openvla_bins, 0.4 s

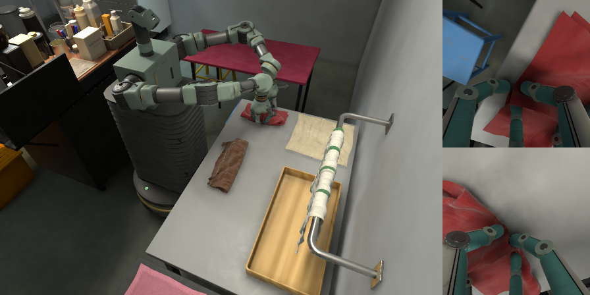R 192 -125 1439, 5 68 73, -99 11 -4, 28, tips 0 -29 146, -2 -1 144, -31 17 146. L 245 -215 1521, 5 69 72, 58 57 -58, 17, tips 0 16 145, 17 -9 144, -13 -7 144. Base. Camera 1769, -4 -68 -73

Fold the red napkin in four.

129 128 129 128 128 128 40 128 130 128 127 127 128 130 127 127 128 129 127 128 128 128 19 128 127 128 127 128 127 129 129 128 128 128 128
